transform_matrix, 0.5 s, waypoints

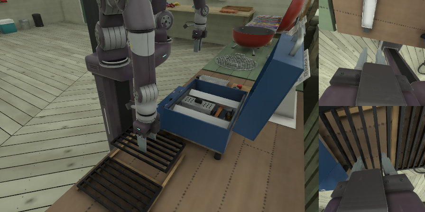R 319 -331 76, -2 1 -100, 0 -100 -1, 53. L 202 395 218, 0 0 -100, 0 -100 0, 28. Base. Camera 627 -743 594, -44 70 -56, 85 53 0
right matrix: 1.000 -0.002 -0.016 0.319 -0.002 -1.000 0.007 -0.331 -0.016 -0.007 -1.000 0.076; gripper: 0.053
left matrix: 1.000 0.001 -0.002 0.202 0.001 -1.000 -0.002 0.395 -0.002 0.002 -1.000 0.218; gripper: 0.028
base: 0.000 0.000 0.000

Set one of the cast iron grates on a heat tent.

right matrix: 1.000 -0.002 -0.005 0.335 -0.002 -1.000 0.010 -0.295 -0.005 -0.010 -1.000 0.188; gripper: 0.043
left matrix: 1.000 -0.006 -0.002 0.201 -0.006 -1.000 -0.001 0.396 -0.002 0.001 -1.000 0.218
base: 0.000 0.001 0.000
